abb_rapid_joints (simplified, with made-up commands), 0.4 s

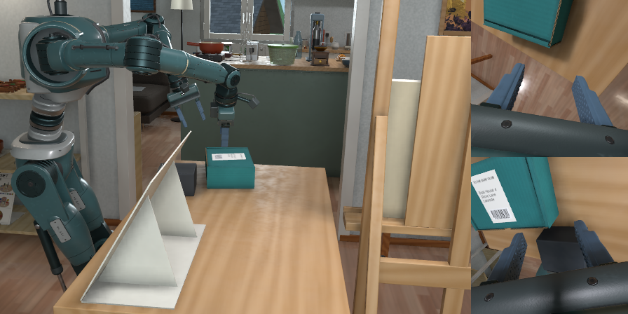R joints 96 41 -109 86 -68 62 -140, 522 -163 191, 1 35 -94, -4 -94 -35, 60. L joints 104 39 -120 121 64 -63 -2, 444 141 177, 38 -2 -93, -92 4 -38, 60. Torso joints 443. Base. Camera 353 -1757 590, 12 95 -28, 99 -12 2
T_ROB_R: MoveAbsJ [96.4,41.3,-109.1,86.1,-67.7,62.1,-140.2], v10, fine, tool0;
T_ROB_R: g_MoveTo 60.4;
T_ROB_L: MoveAbsJ [104.3,39.1,-120.4,121.4,64.2,-63.0,-2.1], v10, fine, tool0;
T_ROB_L: g_MoveTo 60.3;
Set_torso [443.5];
Set_base [0.0,0.0,0.0];

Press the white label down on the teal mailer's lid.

Stop;
